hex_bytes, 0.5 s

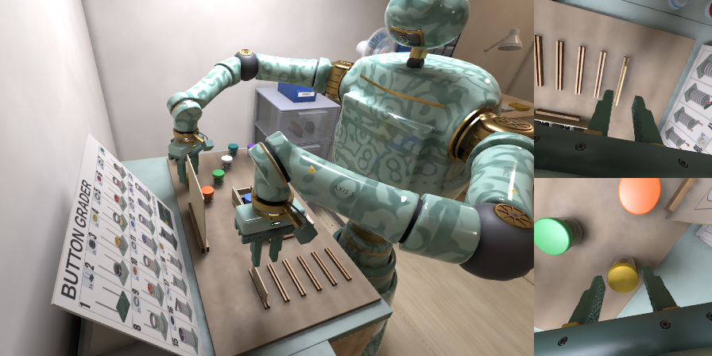R -196 491 730, -1 100 0, -38 -1 -92, 49. L 33 422 369, 0 100 0, -92 0 -39, 26. Base. Camera 552, 5 55 83, 100 -9 0

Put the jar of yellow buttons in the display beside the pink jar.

80A7FF7B9800800800B0C800800800800800800C42800800800
